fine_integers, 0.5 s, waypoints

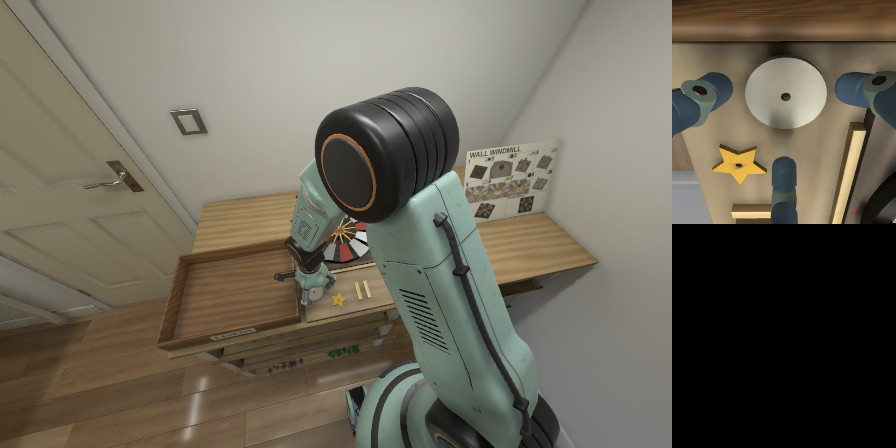R 354 199 882, 0 0 -100, 87 -50 0, 69, tips 0 -43 147, 37 21 147, -37 22 147. Base. Head -12 50. Camera 44 194 1562, 63 -13 -77, -21 -98 0
35426,19887,88160,27169,15695,0,6938,0,-4269,14665,3677,2128,14686,-3707,2159,14688,0,0,0,-2092,8727

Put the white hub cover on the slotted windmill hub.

35571,20079,86190,27172,15690,-2,6465,0,-4030,14721,3582,2034,14686,-3480,2045,14702,30,57,8,-2092,8727
